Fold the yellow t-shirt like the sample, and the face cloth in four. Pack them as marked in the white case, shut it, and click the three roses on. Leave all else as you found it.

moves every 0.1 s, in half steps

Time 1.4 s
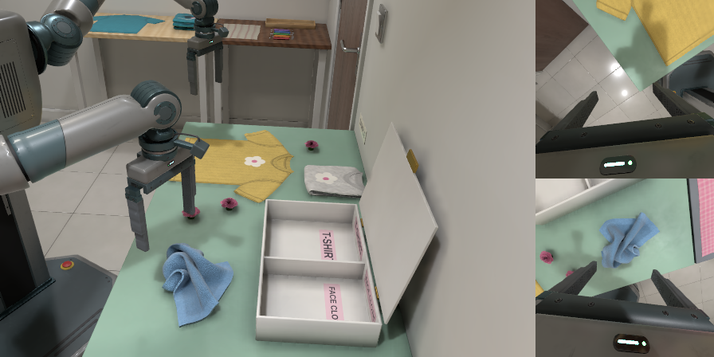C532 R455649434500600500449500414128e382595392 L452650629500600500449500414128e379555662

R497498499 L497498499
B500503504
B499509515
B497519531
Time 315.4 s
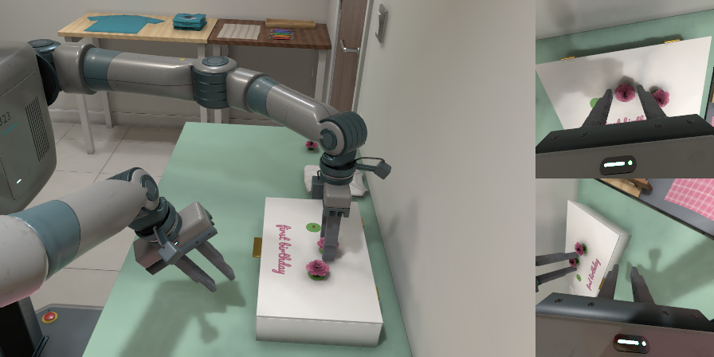C532 R485656407548585523418553476029e423572316 L537661439500600499496499400060e473593497

hold
L496500502
hold
hold
hold
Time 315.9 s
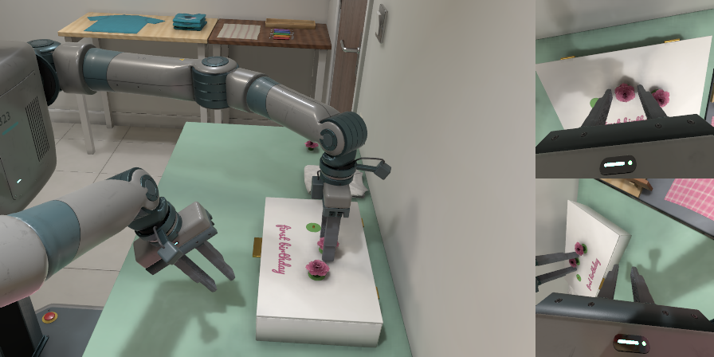C532 R485656407548585523418553476029e423572316 L537662439500600499496499400060e473594497

L496482502
L497464504502500499503
L495444513
L494436529
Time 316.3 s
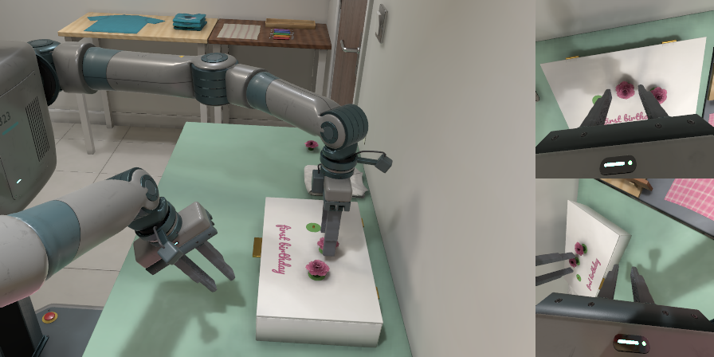C532 R485656406548585523418553476029e423572316 L537657439500600500496500400063e473591497

L491444560
L487460588e513474598
L488478610
L489488621
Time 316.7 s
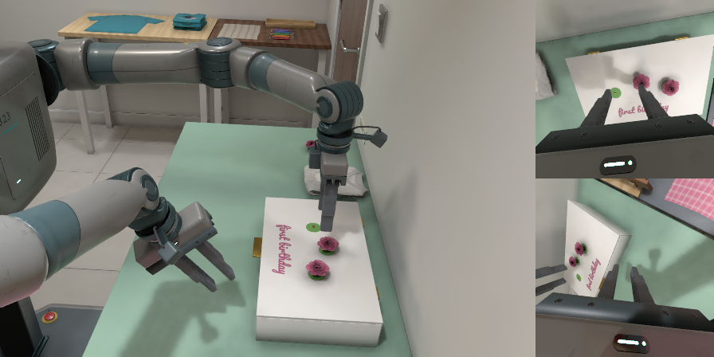C532 R485656407548585523418553476029e423572316 L536651452501600500496500400063e475587511

L490496624
L492498623
L494500622
L495500624501500502503e488502601
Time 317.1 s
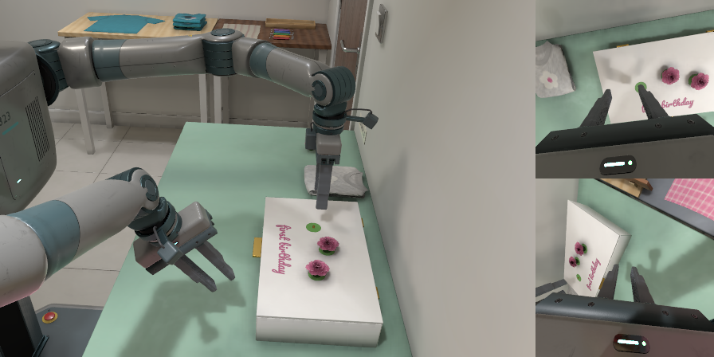C532 R485656407548585523418553476029e423572316 L535651471501600500496500400063e475587530

L495502624e486500595
L497502623e480498594
L497502623
L497502623
